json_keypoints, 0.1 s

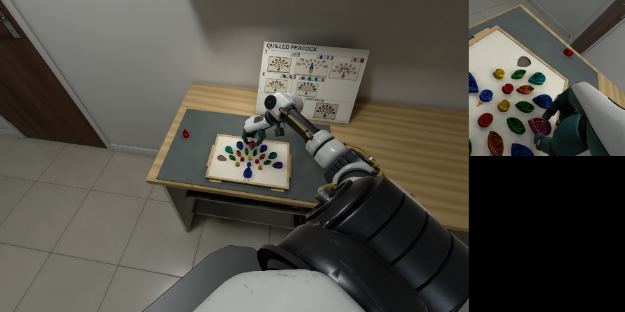R 439 -482 36, 0 0 -100, 79 62 0, 11, tips 15 28 124, 15 65 125, 7 44 69, -10 41 61, -21 40 55. Base. Head -40 52. Camera 56 -55 700, 45 -40 -80, -65 -76 1
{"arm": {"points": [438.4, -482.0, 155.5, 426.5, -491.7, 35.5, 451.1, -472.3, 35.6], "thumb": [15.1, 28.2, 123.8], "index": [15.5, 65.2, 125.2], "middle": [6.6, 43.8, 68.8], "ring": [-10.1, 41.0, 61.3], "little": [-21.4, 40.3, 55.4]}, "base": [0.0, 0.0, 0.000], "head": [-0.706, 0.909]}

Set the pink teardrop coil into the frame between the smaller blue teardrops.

{"arm": {"points": [438.2, -482.3, 153.8, 430.8, -488.5, 33.8, 446.5, -476.1, 33.8], "thumb": [15.3, 32.4, 122.8], "index": [15.0, 62.1, 124.6], "middle": [6.4, 43.7, 69.0], "ring": [-10.2, 41.1, 61.1], "little": [-21.0, 40.4, 55.4]}}
